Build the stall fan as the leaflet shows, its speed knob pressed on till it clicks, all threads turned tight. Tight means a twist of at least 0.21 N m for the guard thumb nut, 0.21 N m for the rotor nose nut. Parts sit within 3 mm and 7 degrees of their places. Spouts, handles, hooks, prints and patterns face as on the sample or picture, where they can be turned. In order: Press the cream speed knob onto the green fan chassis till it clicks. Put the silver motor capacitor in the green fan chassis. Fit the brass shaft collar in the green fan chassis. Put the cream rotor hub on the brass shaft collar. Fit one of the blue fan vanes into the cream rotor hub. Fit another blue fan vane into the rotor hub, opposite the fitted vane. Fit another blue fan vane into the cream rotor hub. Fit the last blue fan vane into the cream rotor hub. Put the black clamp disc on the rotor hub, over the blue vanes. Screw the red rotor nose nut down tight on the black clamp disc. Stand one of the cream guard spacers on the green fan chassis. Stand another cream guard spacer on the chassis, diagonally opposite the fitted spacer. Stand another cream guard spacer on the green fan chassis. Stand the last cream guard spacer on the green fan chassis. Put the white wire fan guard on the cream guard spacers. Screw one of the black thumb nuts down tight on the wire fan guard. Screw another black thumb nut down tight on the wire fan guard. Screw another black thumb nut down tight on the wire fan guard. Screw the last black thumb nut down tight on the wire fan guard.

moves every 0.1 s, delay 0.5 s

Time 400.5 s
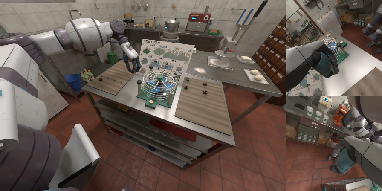C545 R658554234501600500423500436035t521530653i530586655m506586655e630488157 L483585400498600500417499556019t521463653i530424655m505423654e376536351 E545545

L556494499501483499500e531487515
L556494499501482499500e533486515
L556493499501482499500e535484514
L556494499501483499500
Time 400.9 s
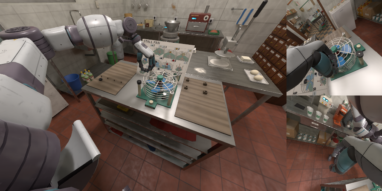C545 R658554234501600500423500436035t521530653i530586655m506586655e630488157 L506583399498600500406498534019t521463653i530424655m505423654e386532357 E545545

L555494499501483499500
L552496499501483499500
L547498499502484500500e538483508
L533504500502487500500
